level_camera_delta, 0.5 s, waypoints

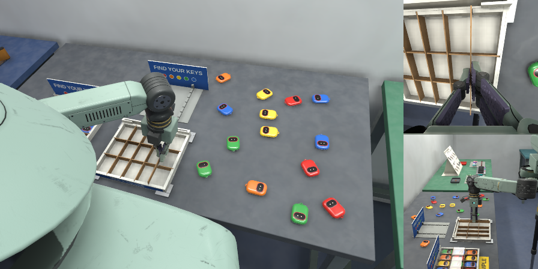R -180 696 542, -15 99 5, 94 16 -30, 1. Base. Camera 736, -7 75 65, 100 9 0

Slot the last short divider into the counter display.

R500504500500500500499 B500500500
